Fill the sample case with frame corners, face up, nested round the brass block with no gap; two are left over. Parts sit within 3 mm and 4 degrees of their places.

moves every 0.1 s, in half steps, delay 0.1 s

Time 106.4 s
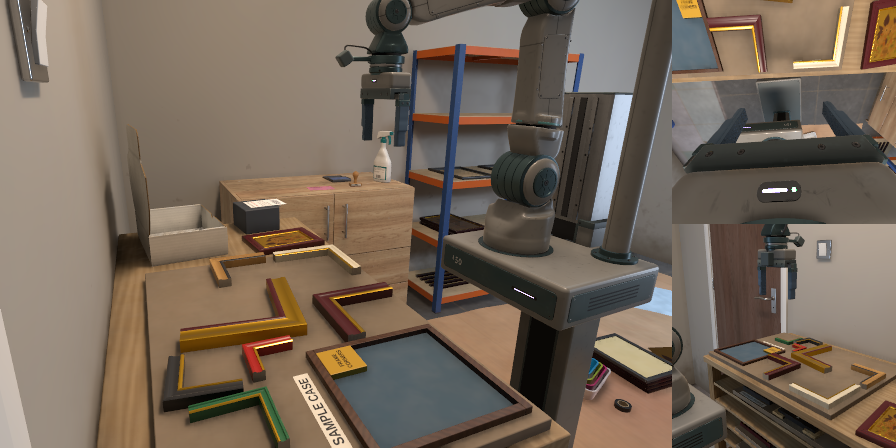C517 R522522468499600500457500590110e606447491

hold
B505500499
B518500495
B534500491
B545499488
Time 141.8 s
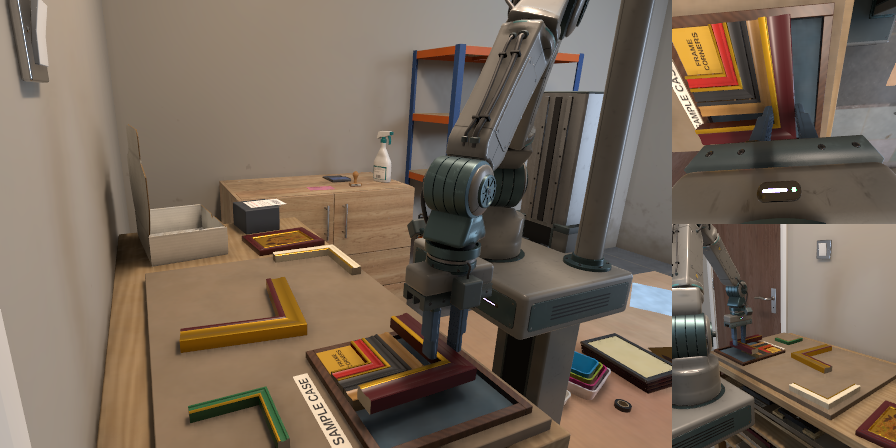C517 R537585380500600500591500541031e578464427

hold
hold
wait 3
R499512504500502500500
R499526506
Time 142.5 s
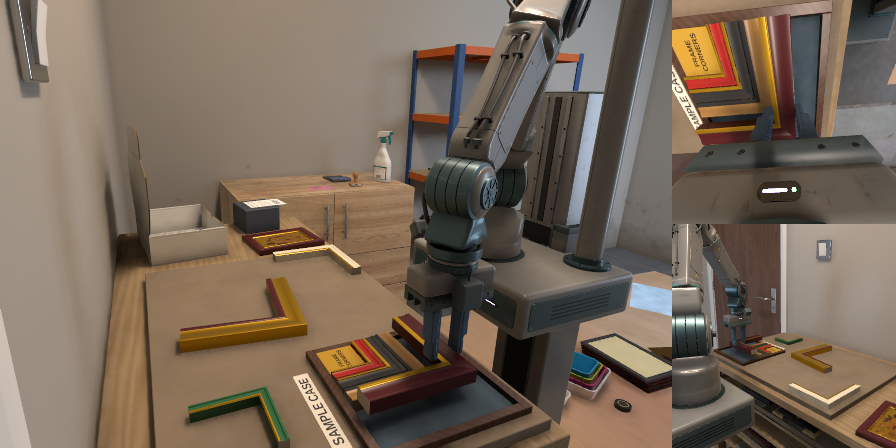C517 R537585379500600500592500540031e578465427

R497528504
R498520502
R498510502
R496504501
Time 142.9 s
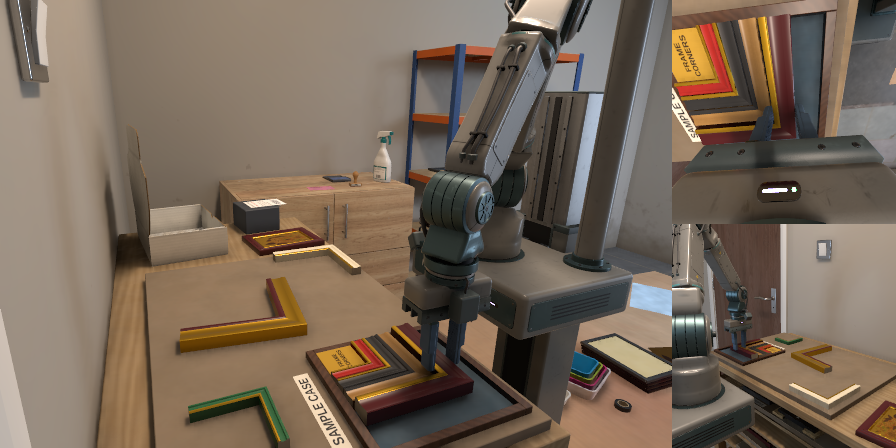C517 R537590380500600500592500539031e577467424

R494500501
R494500503
hold
R496500501500500500500
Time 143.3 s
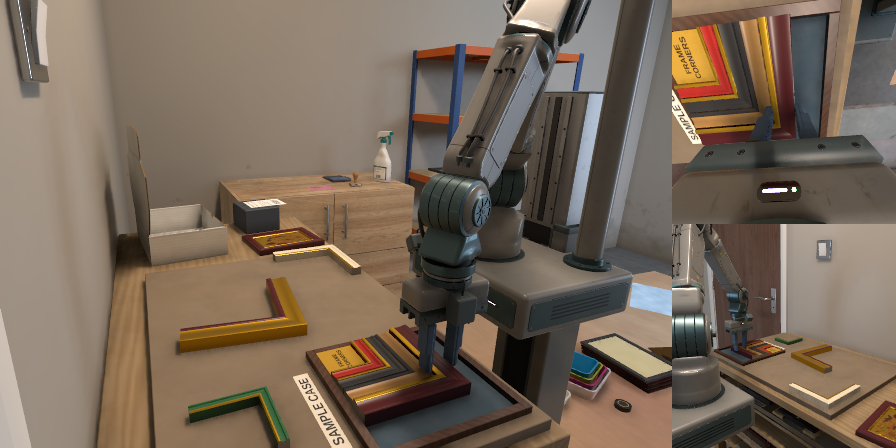C517 R536591380500600500592500539031e576467424

hold
hold
R496502501500500500529
R498500502
hold
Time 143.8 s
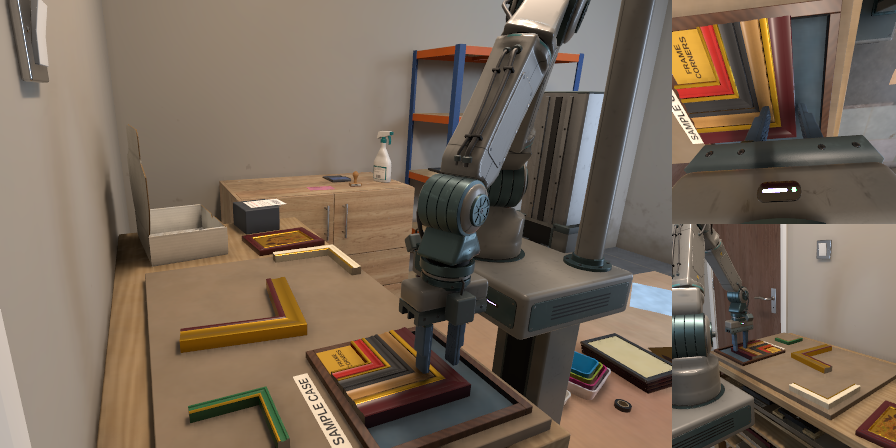C517 R536591381501600500592499540054e576467424

hold
R500488500
R496476503
R476466517500502500500
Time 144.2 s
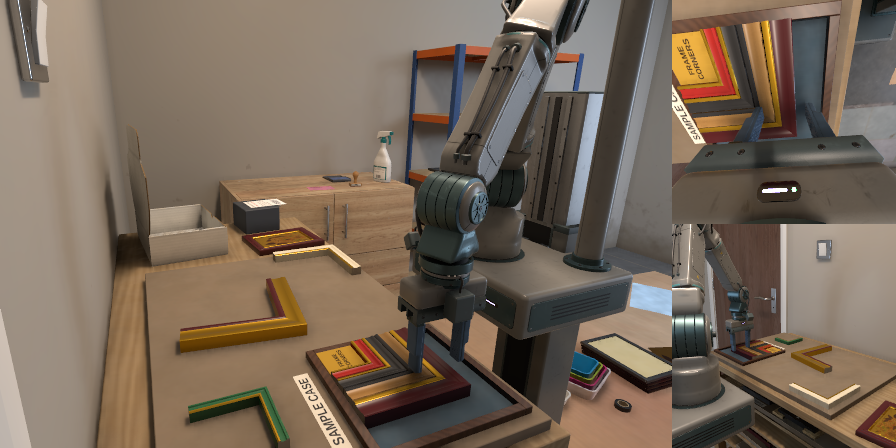C517 R535589381500600500592500539060e576467425

R453466536
R428476555500504500500
R412492567500506500500
R404500572500506500500
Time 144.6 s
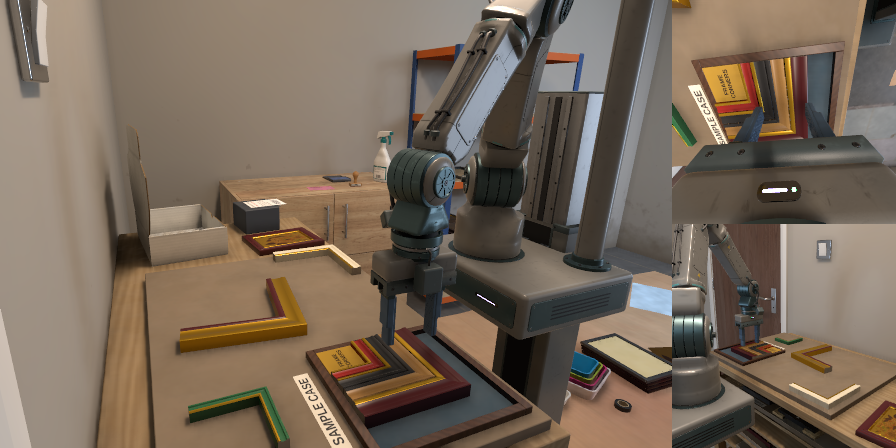C517 R524584389500600500593500537060e572463430

R404500572500506500500
R406500572500506500500
R406500572500506500500
R404500572502506500500
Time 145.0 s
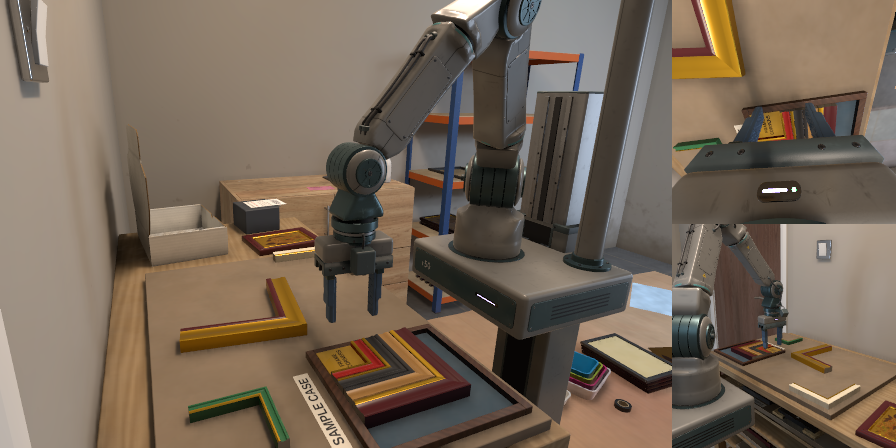C517 R504584404500600499594500533060e561464433

R406500570502506500500
R415500563500506500500
R428500555
R451500538500504502500
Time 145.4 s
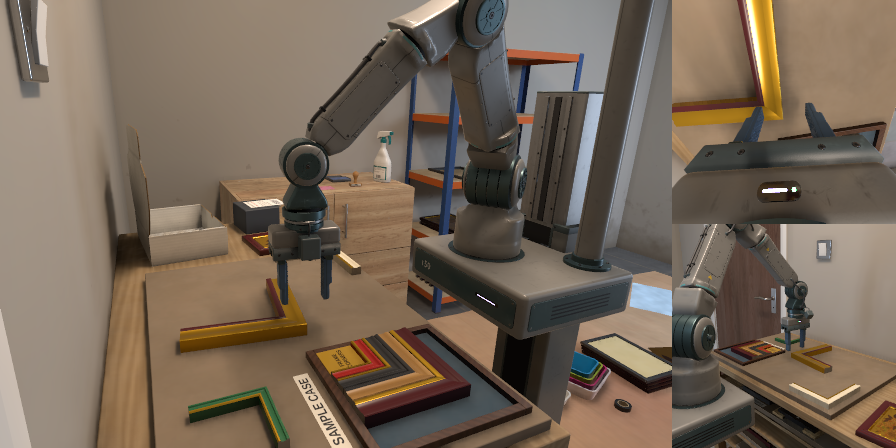C517 R484584418501600500596499529060e549467436

R471500522
R487500510
hold
hold
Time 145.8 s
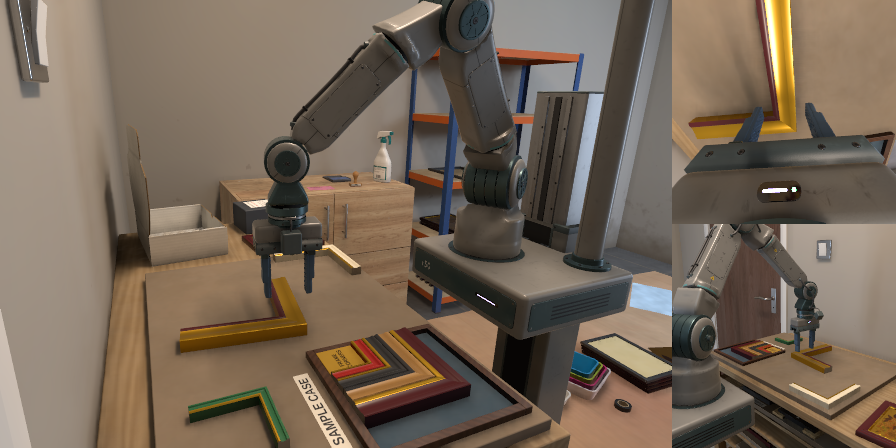C517 R479584422500600500596500528060e544469437

R500500500
hold
hold
hold
R500510500
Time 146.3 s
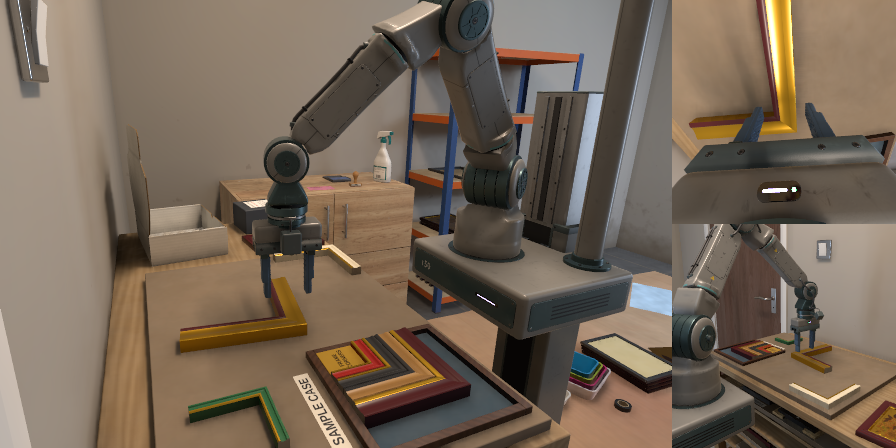C517 R478584422500600500596500528060e544469437

R500520500500500498500
R500530500
R498534502
R500526502
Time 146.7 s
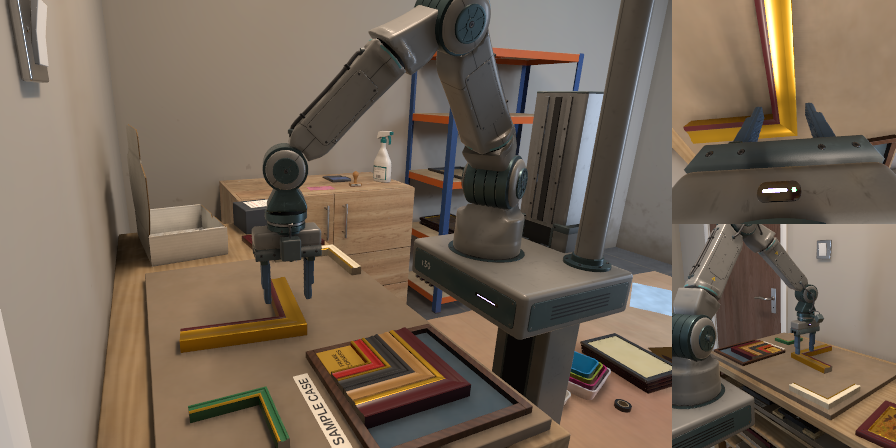C517 R478587422501600500596499528060e542470436

R500516500
hold
R500502500
hold
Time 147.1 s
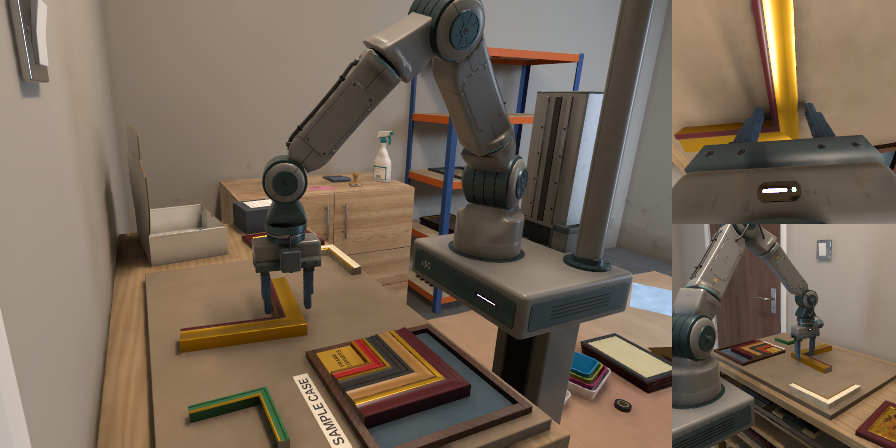C517 R478592422501600500596499528060e541472435

hold
R500500500500500500460
R500500500500500500460
R500500500500500500460
R500500500500500500490
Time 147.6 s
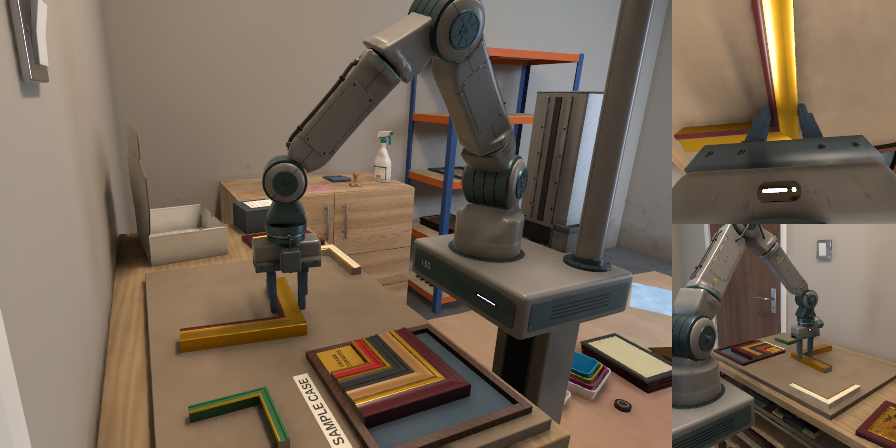C517 R478592422501600500596499528039e541472435

R500492500500500500490
R500480500500500500490
R509462493
R526446483500498502500
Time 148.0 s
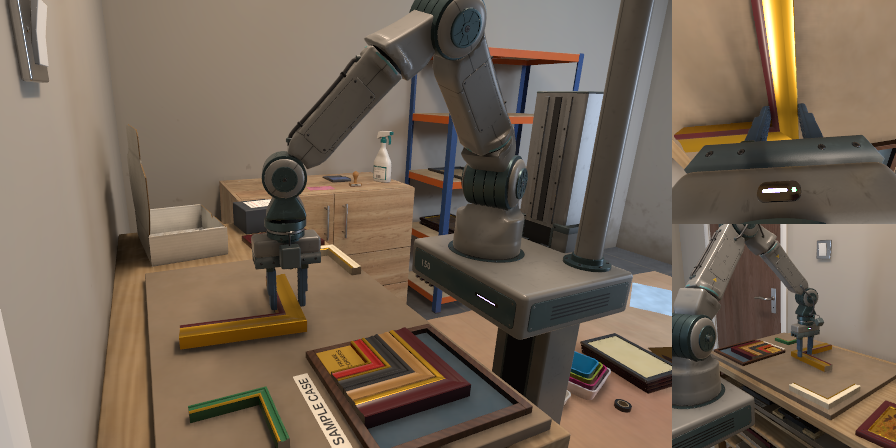C517 R478589422501600500596499528040e541472435

R551448466
R580470448502496502500
R597492436502494502500
R602500431502494502500
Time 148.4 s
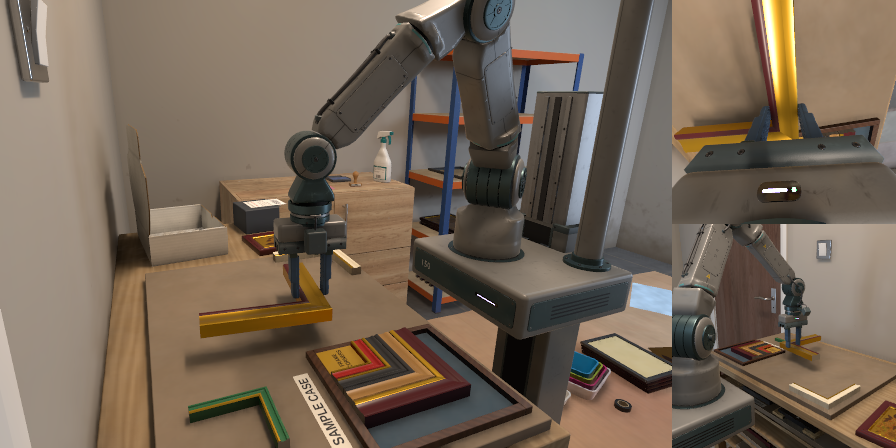C517 R491581414500600501595500530040e552465437

R602498433500494502500
R602498433500494502500e566490489
R604500433500494502500
R604500431502494502500
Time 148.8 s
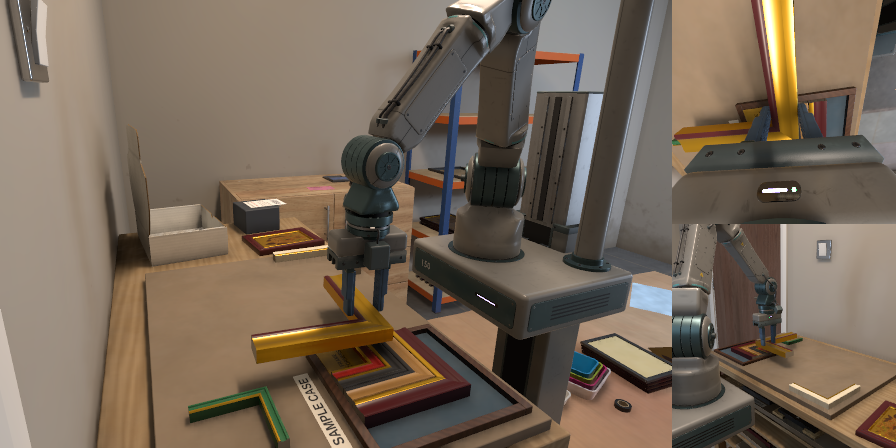C517 R513581400498600501594502534040e566462435

R602500433500494502500
R602502433500494502500
R595506436500496502500
R584510443502496502500
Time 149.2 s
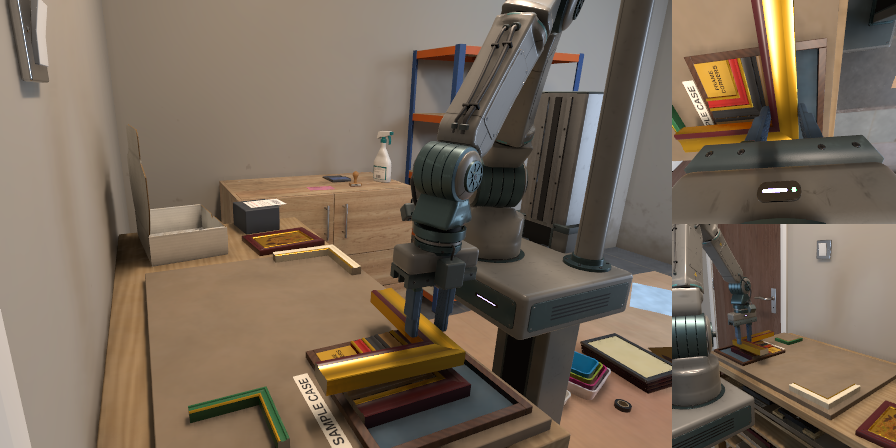C517 R535581386496600501593503538040e578461432

R564512458
R540510473500498500500
R520506487
R509502493
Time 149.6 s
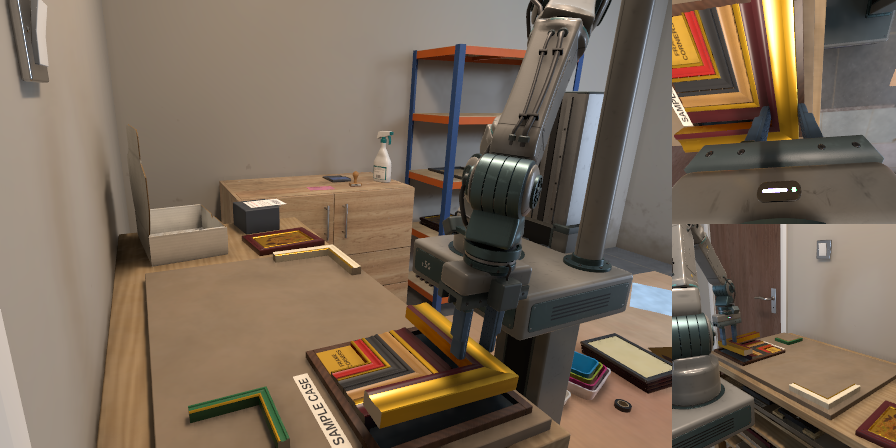C517 R547584378496600502592503539040e586464428

R504500499
hold
hold
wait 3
R500504500
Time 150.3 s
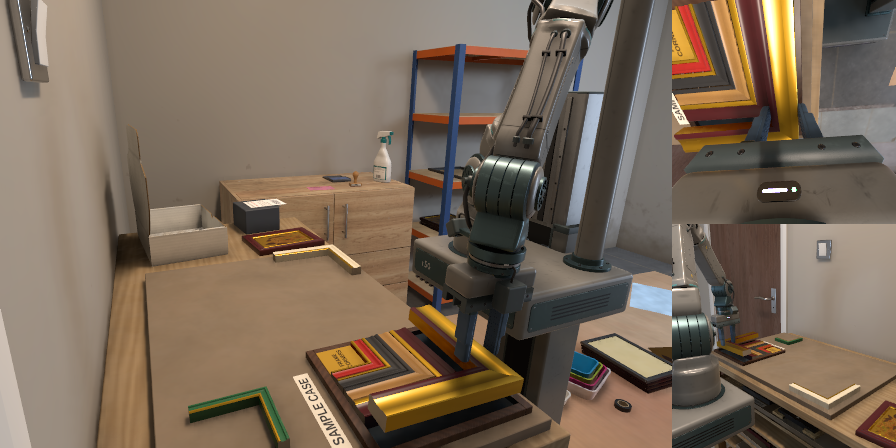C517 R548584378496600502592503539040e586464428

R498510500
R498512502
R498512502
R498508502
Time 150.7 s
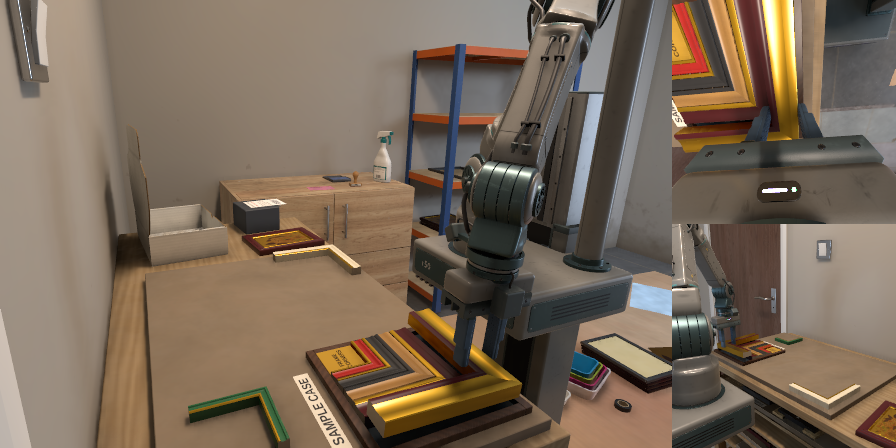C517 R548586378496600502592503539040e586465427

R498506502
R498506502
R500506502
R502504498
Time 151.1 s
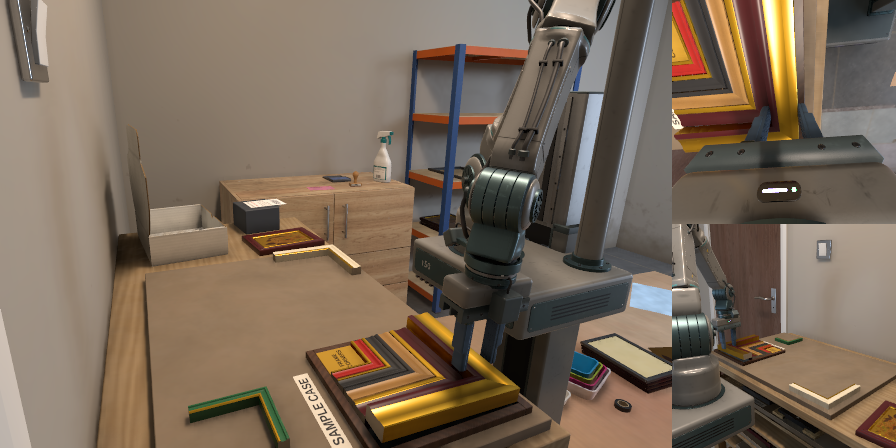C517 R547588378496600502592503539040e585465426

R506504497500500502500
R506504497
R504504499
R504506499
